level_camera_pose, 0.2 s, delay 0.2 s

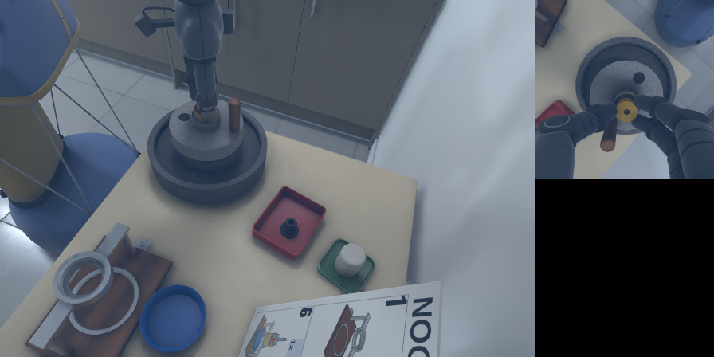R -79 406 474, 0 100 0, -22 0 98, 19, tips 0 -21 176, 15 21 177, -15 20 177. Camera 577, 6 80 60, 100 -8 0
R480601369500600500478500598019t500500500i500500500m500500500

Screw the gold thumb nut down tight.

R480603368500600500503500600004t500526488i500479492m500480492
